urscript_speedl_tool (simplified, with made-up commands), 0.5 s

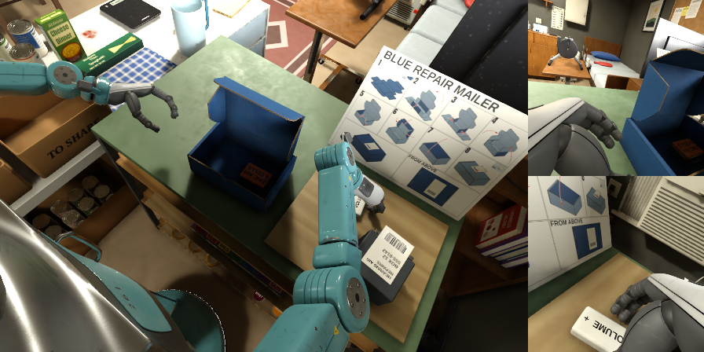R 319 688 344, 14 96 24, 87 0 -50, 58, tips 15 10 125, 21 83 126, 4 83 126. L -202 598 498, 67 57 -48, -58 0 -81, 47, tips 15 -16 124, 21 -78 125, 4 -78 125. Base. Camera 720, 8 86 50, 100 -9 0

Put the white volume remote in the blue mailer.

right: speedl(in_tool([-0.004, 0.000, 0.010, 0.00, 0.00, 0.00]), a=5)
right: rq_move(195)
right: set_thumb([0.000, 0.015, 0.000])
right: set_index([0.000, -0.023, 0.000])
right: set_middle([0.001, -0.019, 0.000])
left: speedl(in_tool([0.000, 0.000, 0.000, 0.00, 0.00, 0.00]), a=5)
left: rq_move(130)
left: set_thumb([0.000, 0.000, 0.000])
left: set_index([0.000, 0.000, 0.000])
left: set_middle([0.000, 0.000, 0.000])
set_base([0.000, 0.000, 0.000])
